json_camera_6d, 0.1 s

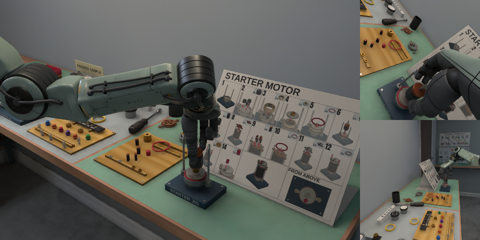R 39 75 919, 1 90 43, 20 -42 89, 52, tips 20 21 149, 31 91 150, 8 92 150, -13 49 79. Base. Camera 580, -1 -91 -42
{"arm": {"position": [0.039, 0.075, 0.919], "rotation": [-0.980, -0.074, 0.185, 0.199, -0.420, 0.886], "gripper": 0.052, "thumb": [0.020, 0.021, 0.149], "index": [0.031, 0.091, 0.150], "middle": [0.008, 0.092, 0.150], "ring": [-0.013, 0.049, 0.079]}, "base": [0.000, 0.000, 0.000]}

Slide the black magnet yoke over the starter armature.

{"arm": {"position": [0.038, 0.068, 0.916], "rotation": [-0.980, -0.074, 0.185, 0.199, -0.420, 0.886], "gripper": 0.052, "thumb": [0.020, 0.021, 0.149], "index": [0.031, 0.092, 0.151], "middle": [0.008, 0.092, 0.150], "ring": [-0.013, 0.049, 0.079]}, "base": [0.000, 0.000, -0.001]}
